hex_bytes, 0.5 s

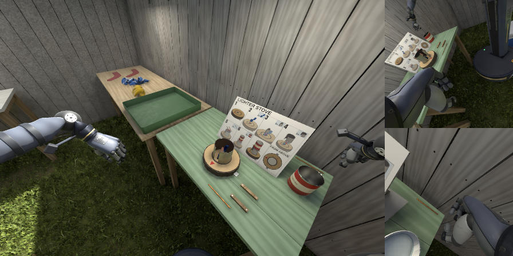R 648 477 327, 0 100 -1, 73 1 69, 12, tips 17 27 106, 17 66 107, 6 43 73, -10 40 66, -21 39 59. L -337 473 326, -3 100 1, -99 -3 14, 23, tips 15 -28 124, 21 -66 125, 4 -66 125, -12 -67 122, -27 -69 110. Base. Camera 651, 0 66 76, 100 0 0

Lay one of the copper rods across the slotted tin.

7CBA3DC048027ED8C2DA48008008008008008008008008008008008008008008007FD8037FD800800800C12800800800800800800800800800800800800800800800800800800
